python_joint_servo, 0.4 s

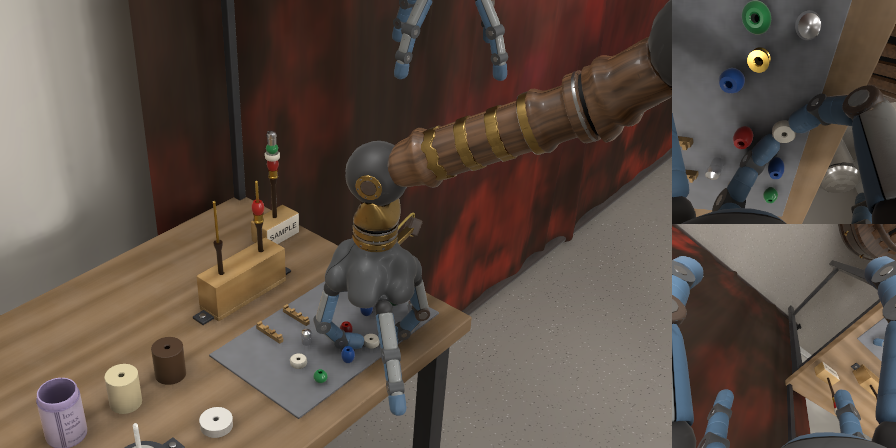R joints 16 18 -21 90 7 -107 -83, 659 -231 278, 0 0 -100, 0 100 0, 195, tips 0 -110 179, 109 0 179, 0 109 179, -109 0 179. L joints -87 34 125 79 -32 -61 31, 447 150 0, 0 1 -100, -52 -85 -1, 21, tips 0 20 162, 144 0 159, 0 -20 163, -146 0 157. Torso joints 744. Camera -237 864 852, 61 -57 -55, -68 -73 0
right.servo_j([0.274, 0.309, -0.375, 1.575, 0.116, -1.861, -1.452])
right.gripper.move(0.195)
right.move_thumb(0.000, -0.110, 0.179)
right.move_index(0.109, 0.000, 0.179)
right.move_middle(0.000, 0.109, 0.179)
right.move_ring(-0.109, 0.000, 0.179)
left.servo_j([-1.512, 0.600, 2.190, 1.371, -0.555, -1.057, 0.546])
left.gripper.move(0.021)
left.move_thumb(0.000, 0.020, 0.162)
left.move_index(0.144, 0.000, 0.159)
left.move_middle(0.000, -0.020, 0.163)
left.move_ring(-0.146, 0.000, 0.157)
torso.move(0.744)

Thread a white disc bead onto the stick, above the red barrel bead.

left.servo_j([-1.510, 0.599, 2.188, 1.369, -0.556, -1.057, 0.547])
left.gripper.move(0.004)
left.move_thumb(0.000, 0.017, 0.160)
left.move_index(0.138, 0.000, 0.164)
left.move_middle(0.000, -0.014, 0.158)
left.move_ring(-0.139, 0.000, 0.163)
